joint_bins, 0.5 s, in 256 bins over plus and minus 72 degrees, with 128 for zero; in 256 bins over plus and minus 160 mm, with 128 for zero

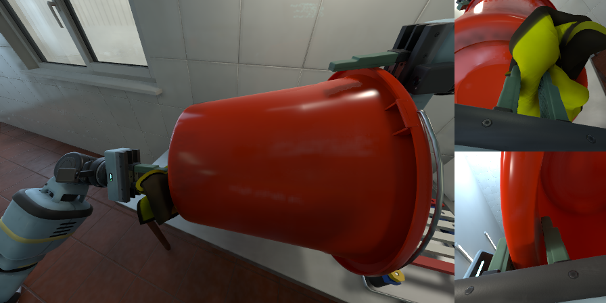R joints 126 71 -78 114 -21 46 40, 431 -169 548, 14 98 -14, -3 -14 -99, 28. L joints 47 41 -14 116 133 -70 63, 393 137 359, -16 -99 4, -50 5 -86, 22. Torso joints 442. Base. Head 0 40. Camera 179 0 614, 77 0 -64, 0 -100 0

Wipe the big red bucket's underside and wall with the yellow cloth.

128 128 128 128 128 128 128 0 162 121 120 109 128 125 143 30 128 128 128 128 128 128
